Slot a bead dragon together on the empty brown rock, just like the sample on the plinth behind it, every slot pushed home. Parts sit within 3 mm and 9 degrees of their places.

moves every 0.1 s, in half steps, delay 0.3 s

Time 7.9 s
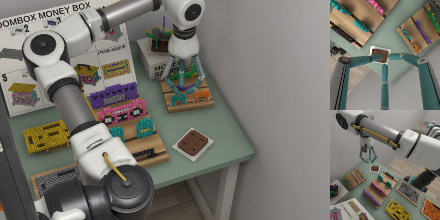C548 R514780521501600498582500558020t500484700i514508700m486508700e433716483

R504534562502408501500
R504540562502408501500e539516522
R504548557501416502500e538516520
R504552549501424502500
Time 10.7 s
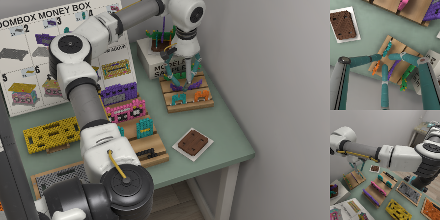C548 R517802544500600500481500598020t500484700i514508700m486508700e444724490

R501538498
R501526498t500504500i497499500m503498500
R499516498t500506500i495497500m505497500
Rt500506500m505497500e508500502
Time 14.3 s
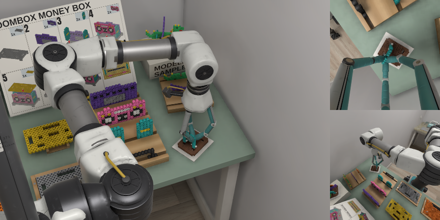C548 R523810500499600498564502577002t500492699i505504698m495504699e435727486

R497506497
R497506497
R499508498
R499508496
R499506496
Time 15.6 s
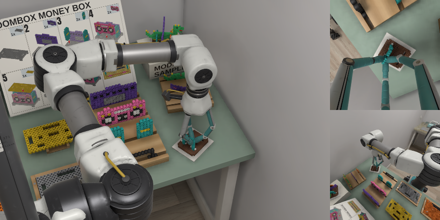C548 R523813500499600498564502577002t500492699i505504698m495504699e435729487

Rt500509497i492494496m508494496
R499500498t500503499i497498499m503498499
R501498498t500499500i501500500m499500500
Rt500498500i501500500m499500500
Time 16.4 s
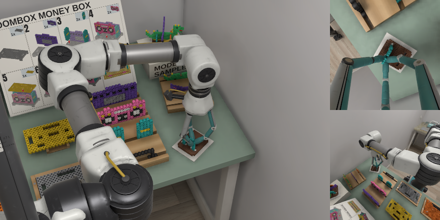C548 R523815500497600495564506577005t500490700i505505698m494505699e437730488

Rt500499500i503501501m497500501
R499494498t500497500i504501501m496501501
R499486498t500497500i505501501m496501501
R500474500500498500500t500497500m497501500
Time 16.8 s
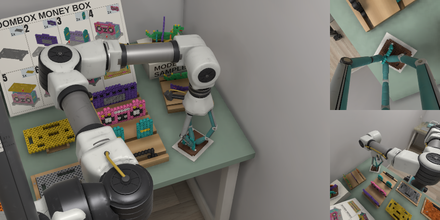C548 R523815500497600495564506577011t500487699i509507698m491507699e437730488

R502454509500494500500
R504438522501486498500
R509430547501474498500
R514432571501460496500
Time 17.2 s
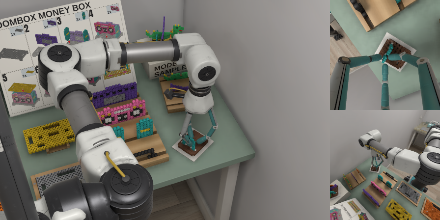C548 R523813500497600495564506577019t500484700i514508700m487508700e437730488

R522442594501448496500e532472512
R523458609503440497500
R525472618504436495500
R526488623506434495500
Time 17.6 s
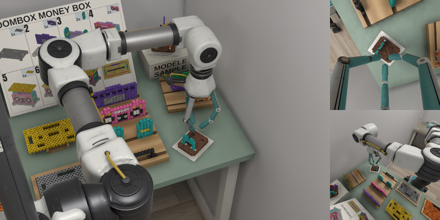C548 R525803508499600495552505585019t500484700i514508700m486508700e438725488

R526498623506434495500
R526506616506436495500
R523512603505442497500
R520516587505452497500
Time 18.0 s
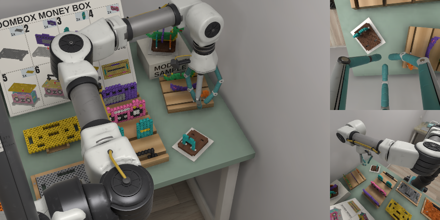C548 R529799527502600496520503598019t500484700i514508700m486508700e445723490

R514518565505462497500e547512516
R510516545504474499500
R505510525504484499500
hold
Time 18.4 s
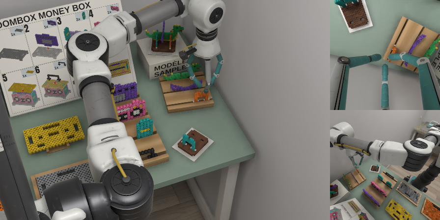C548 R533801544505600499489502599020t500484700i514508700m486508700e454725494

hold
hold
hold
R499508498
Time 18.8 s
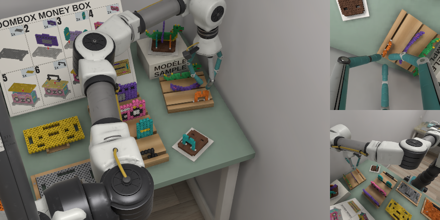C548 R535803548505600501480500598020t500484700i514508700m486508700e457726495

R499522498
R499540498
R499550498
R499546498
R499534498t500503500i497499500m502498500
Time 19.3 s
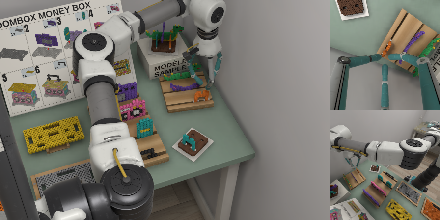C548 R535805548505600501480500598020t500484700i514508700m486508700e457727495

R499518498t500505500i495498500m504497500
R499510496t500505500m504497500
Rt500505500i496497500m505498500
Rt500505500i496497500m505498500
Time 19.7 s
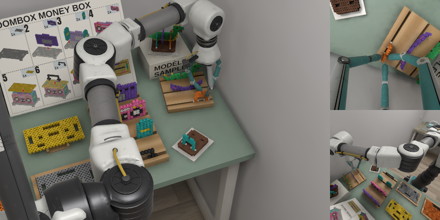C548 R534812549505600501480500598019t500484700i514508700m487508700e457731495

Rt500501500i496497500m505498500
Ri495497500m500499500
Ri495496499
Rt500507498i496497498m505496498
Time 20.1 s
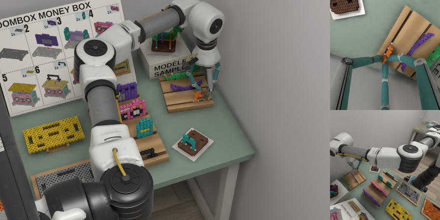C548 R535814548505600501480500598007t500490700i508505700m492505700e457732495

Rt500511496i491494495m511493495
Rt500514495i487492493m515491493
R501494498i487491493
R501486498m513491494
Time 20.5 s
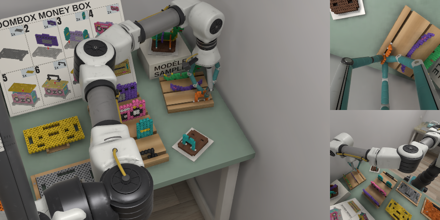C548 R534814548505600501480500598004t500489700i505504700m493504700e457732495

R499472498t500511496i488491494
R498452493500502500500
R496434486500506500500e502466499
R494424465500520500500
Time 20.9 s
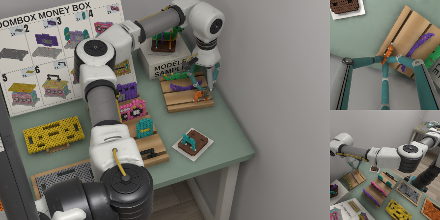C548 R535813548505600501480500598001t500491699i504504699m495504699e457732495

R493424441500536500500
R490444416498554499500
R486466400498566499500
R485492391498572501500e457498485
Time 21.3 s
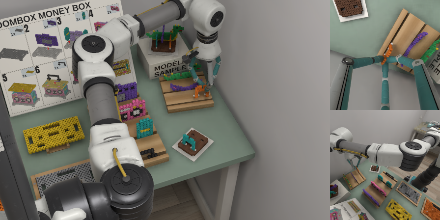C548 R534805547505600501484500599001t500491699i504504699m495504699e456727495

R486510387498574501500
R488526388498572501500
R488538394496568501500
R490542407496558501500
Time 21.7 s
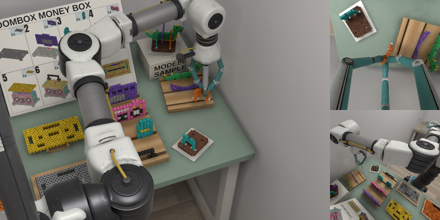C548 R533799533505600499515500599001t500491699i504504699m495504699e448724492

R491542424498548501500
R494538444498536499500
R495534461498524499500
R497522476
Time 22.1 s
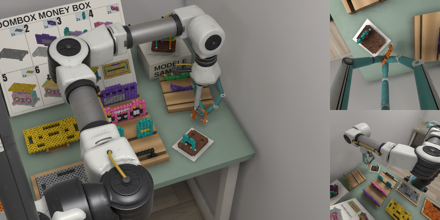C548 R531804516504600496550501586001t500491699i504504699m495504699e443727490

hold
hold
hold
R499498498
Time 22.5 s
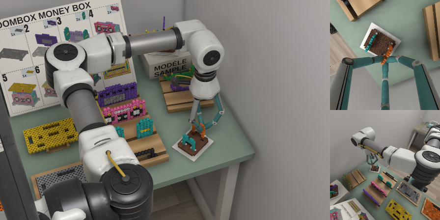C548 R530810509503600495564502577001t500491699i504504699m495504699e441730489

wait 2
Rt500512496i489492495
R499500498
R498502499
R498506499502500501500
R498506499
R499506498
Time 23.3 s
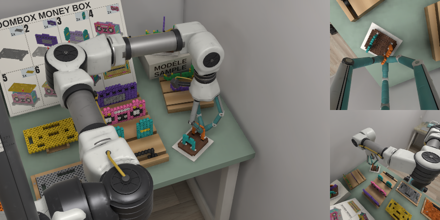C548 R530811509503600495564502577001t500491699i504504699m495504699e441731489

R499508498
R499506498
R499504498
hold
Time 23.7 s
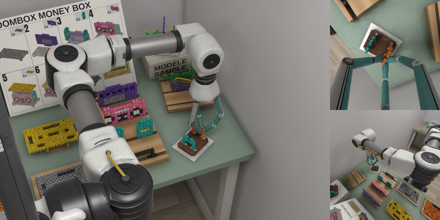C548 R530812509503600495564502577001t500491699i504504699m495504699e441731490

hold
hold
R499502496e508498502
R499506496
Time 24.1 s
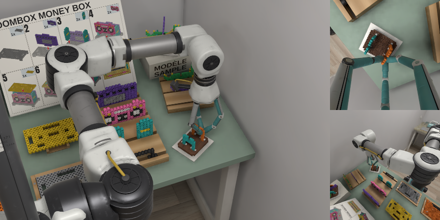C548 R530813509503600495564502577001t500491699i504504699m495504699e441732490

R499508496
R499508496
R499506498
Rt500509497i491494496m510493496
R499500498t500503499i497498499m503498499
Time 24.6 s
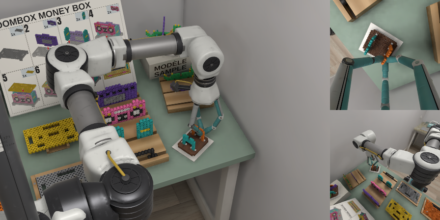C548 R530814509503600495564502577001t500491699i504504699m495504699e441732489

R499498498t500499500i501500500m499500500
Rt500499500i501500500m499501500
Rt500498500i502501500m498501500
R499496498t500498500i502501500m498501500
Rt500496500i503502500m497501500
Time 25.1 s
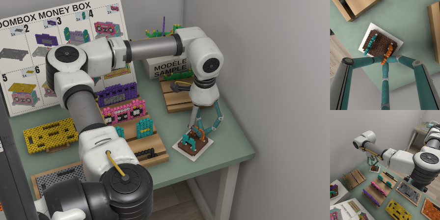C548 R530815509503600495564502577003t500490699i505505699m495505699e441732489

Rt500497500i503501500m497501500
Rt500499500i504501500m497501500
Rt500501500
R501492498t500498500i505502500m496502500
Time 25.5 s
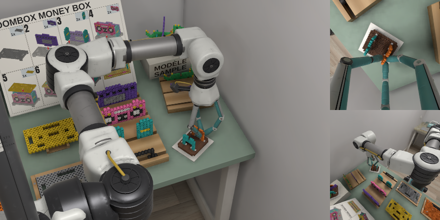C548 R530815509503600495564502577009t500487699i507506699m492506699e441732489

R500478500
R499458504500498500500m497501500
R498434514500494500500i501500500
R495414530500488500500
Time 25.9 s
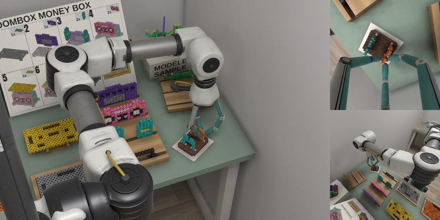C548 R530815509503600495564502577015t500486699i511507699m489507699e441732489

R493406558499476498500
R493412586499466498500e521462506
R491430608499456496500e525468507
R491450620501452496500
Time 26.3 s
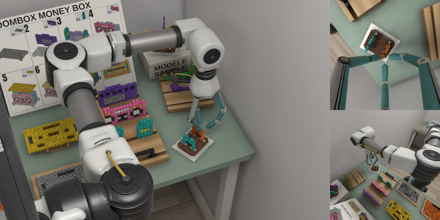C548 R530807511503600495562502578020t500483699i514508699m486508699e441728489

R489470628501448496500
R489486633501446496500
R489500634501446496500
R489510633501446496500
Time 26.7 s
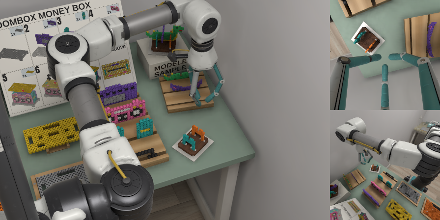C548 R529795526505600495545502590020t500483699i514508699m486508699e444723490

R487518632503446497500e572520524
R489526628503448497500e579522522
R490530618505452497500
R490530602505458497500
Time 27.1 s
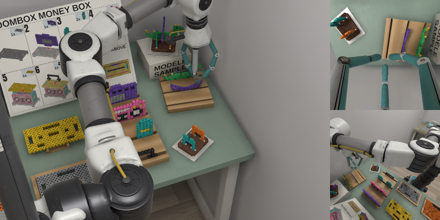C548 R528794548508600497517502599020t500484699i514508699m486508699e451724493

R493528577504468499500
R495522553504476499500
R496514528
hold
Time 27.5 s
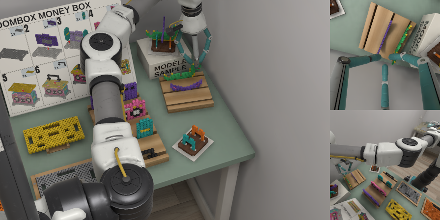C548 R527799568511599499490502600020t500484699i514508699m486508699e463727496

hold
hold
hold
R499510496
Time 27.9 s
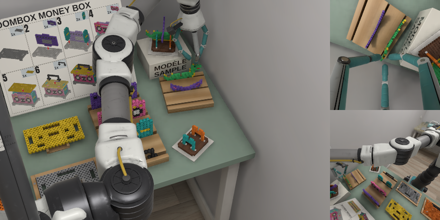C548 R526802575511599502480500598020t500484699i514508699m486508699e468730497

R497522495
R497540495
R499550496
R499546496
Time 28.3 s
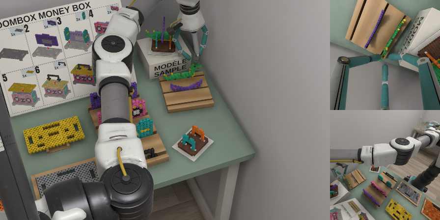C548 R526803575511599502480500598020t500483699i514508699m486508699e468730497

R499534496t500503500i498499500m502499500
R499520496t500505500i496498500m504498500
Rt500505500
R499502498t500505500i496498500m504498500
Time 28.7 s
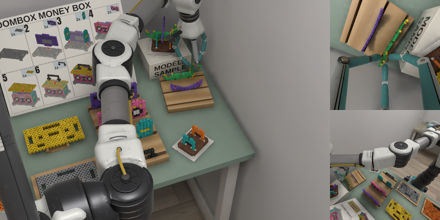C548 R526810575511599502480500598020t500484699i514508699m486508699e468734497

Rt500505500i496497500m504497500
Rt500505500i496497500
Rt500500499i496497500m500499500
Rt500504498i496497498m504497498
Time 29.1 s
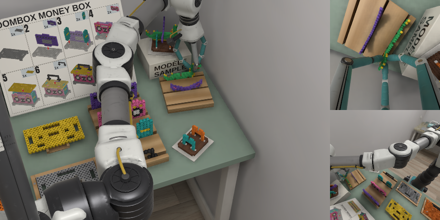C548 R526813575511599502480500598009t500490700i510506699m491506699e468736497

Rt500509497i491494496m510494496
Rt500513496i489493494m513492494
Ri490492495
R499494496t500512496i488492495m511492495
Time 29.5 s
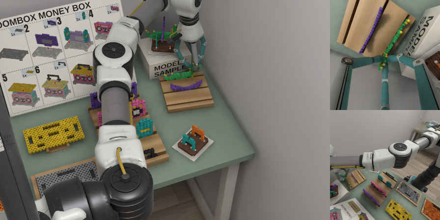C548 R526813575511599502480500598005t500490699i507505699m492505699e468736497

R499482496t500511496i489492495
R497466495
R497440489500498500500
R498420479500496500500e494456498
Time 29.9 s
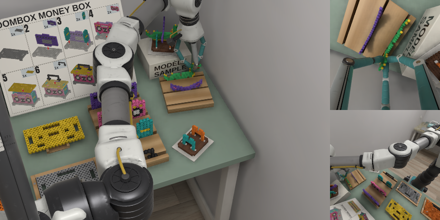C548 R526813575511599502480500598002t500492699i505505699m496505698e468736497

R501408454500488500500
R503408428500478500500
R505422399498470499500
R504440382498464499500
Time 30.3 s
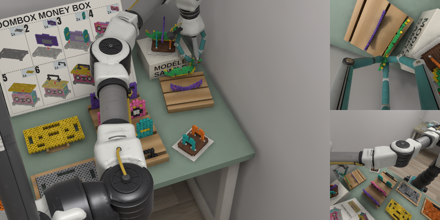C548 R526804573511599503479500598002t500492699i505505699m496505698e467732497

R506462370498462499500e430466477
R507478366498460501500e437470475
R506494362496458501500e446478478
R506504362496458499500e454484480
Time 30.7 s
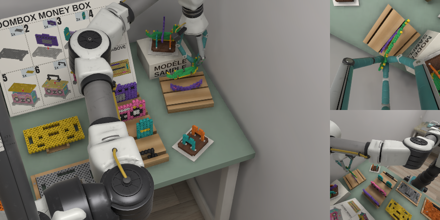C548 R527793559510599504463500593002t500492699i505505699m496505698e455723494

R506514362496458499500e460490482
R507518366496458499500e467494484
R506522376496462499500e473494486
R506524391496466499500
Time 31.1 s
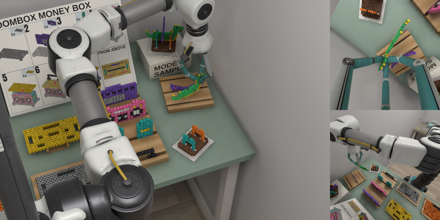C548 R528792538509599506444500583002t500492699i505505699m496505698e444718489

R504524416496474499500
R503522440498482499500
R503514463498490499500
hold
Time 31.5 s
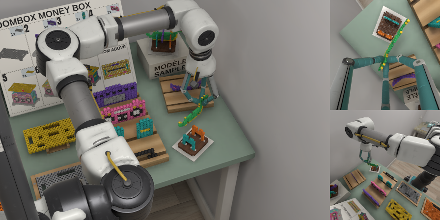C548 R529796520508599507428501569002t500492699i505505699m496505698e438716486

hold
hold
hold
R497500495
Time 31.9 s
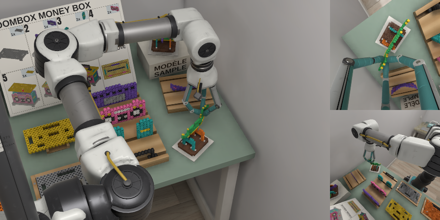C548 R530798514508599507424502565002t500492699i505505699m496505698e437717486

R497504495500502500500
R497510495
R497516497
R499520498
R499522498
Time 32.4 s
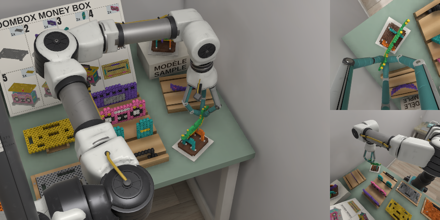C548 R529799514508600506424502565002t500492699i505505699m496505698e437717486

R499520498
R499516496
R499510498
hold
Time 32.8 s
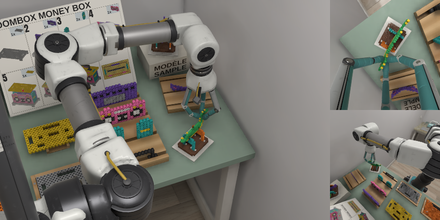C548 R529802514507600506424502565002t500492699i505505699m496505698e437719486

hold
hold
hold
R499504498
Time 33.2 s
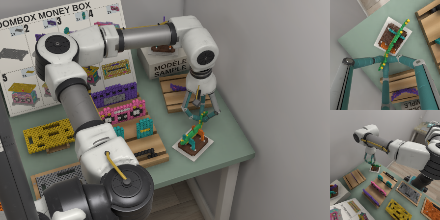C548 R529804514508600506424502565002t500492699i505505699m496505698e437720486

R498510499499500498500
R498514499
R498514499
hold
R499504496t500508497i492494496m508494496
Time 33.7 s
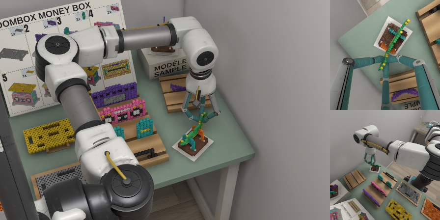C548 R529806514508600506424502565002t500492699i505505699m496505698e437721487

Rt500503499i497498499m503498499
Rt500499500i501500500m499500500
R499496498t500499500i501501500m499501500
Rt500498500i502501500m498501500
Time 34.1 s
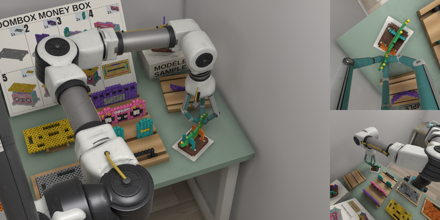C548 R529807514509599505424503565002t500492699i505505699m496505698e437723487

Rt500498500i502501500m498501500
Rt500497500i503501500m498501500
Rm498501500
Ri503500500m497500500
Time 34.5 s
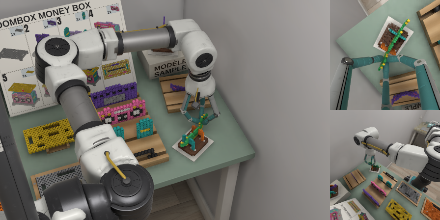C548 R529807514509599505424503565007t500489699i507506699m494506698e437723487

R499494498t500498500i504501501m495501501
R499482498500502500500t500497500i504501501m495501501
R500466500i503501500m496501501
R498442506500504500500e510474501
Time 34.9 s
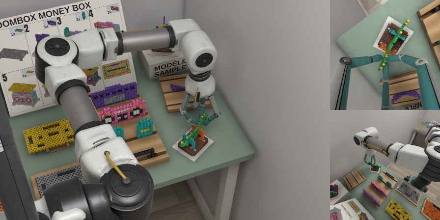C548 R529807514509599505424503565012t500487699i510507699m491507699e437723487

R499424518499508502500e509462498
R497416545499518502500
R495422574499530504500
R493448598498540506500
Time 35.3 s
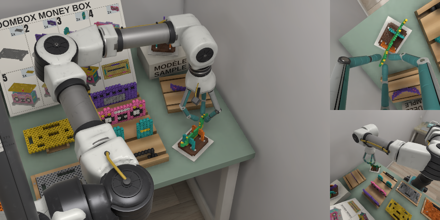C548 R529802514508600505425503567019t500484700i513508699m487508700e437721486

R493478613498546508500
R491508619498548508500
R491528619498550506500e571532534
R493546615500548506500
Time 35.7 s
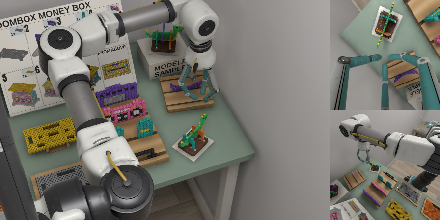C548 R528791526507600503437502578019t500484700i514508699m486508700e440716487

R492556610502546507500
R493560598502542507500
R493558586503536505500
R494548563503528505500
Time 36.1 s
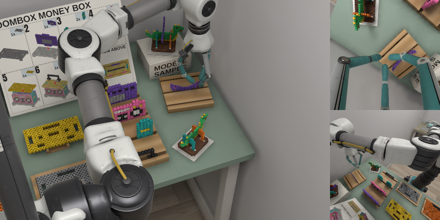C548 R527796545504600499459502591019t500484700i514508699m486508700e450720492

R496538543503520503500
R497522524
hold
R498502501
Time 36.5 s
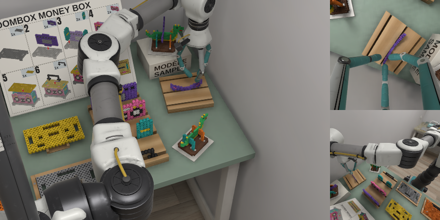C548 R526805558501600499477502597019t500484700i514508699m486508700e460727495

hold
hold
R499508498
R499522498
